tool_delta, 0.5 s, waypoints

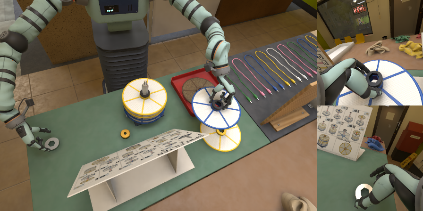R -385 724 269, 48 87 13, 27 0 -96, 46, tips 13 -1 105, 13 80 105, 5 36 63. L 282 574 382, -26 87 -43, -85 0 53, 27, tips 12 -11 105, 12 -65 106, 5 -37 53. Base. Camera 772, 7 84 53, 100 -9 0

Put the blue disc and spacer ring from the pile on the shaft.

R500500500500500500501t500500500i500500500m500500499 L560583443491500514485t501480497i503520496m500500500 B500500500
